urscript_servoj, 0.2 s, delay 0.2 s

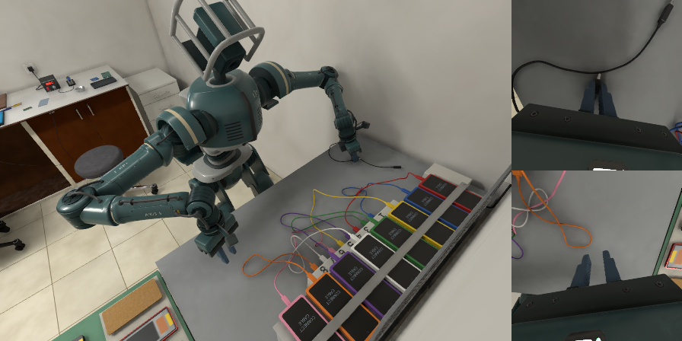R joints 62 86 -62 131 83 -83 36, 350 -336 120, 16 3 -99, 15 -99 -1, 23. L joints 45 74 -65 124 49 -84 101, 383 367 15, 23 27 -94, 76 -65 0, 9. Torso joints 378. Base. Camera 714 -515 766, -56 50 -66, 73 68 -10
servoj([1.0745, 1.5049, -1.0874, 2.2848, 1.4480, -1.4433, 0.6320]) # right
rq_move(201) # right
servoj([0.7790, 1.2911, -1.1388, 2.1599, 0.8607, -1.4687, 1.7673]) # left
rq_move(235) # left
set_torso([0.378])
set_base([0.000, 0.000, 0.0000])

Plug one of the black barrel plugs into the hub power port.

servoj([1.0777, 1.5039, -1.0848, 2.2843, 1.4516, -1.4480, 0.6319]) # right
servoj([0.9101, 1.2478, -1.1386, 2.2624, 0.9382, -1.6118, 1.7462]) # left
rq_move(255) # left
set_torso([0.376])
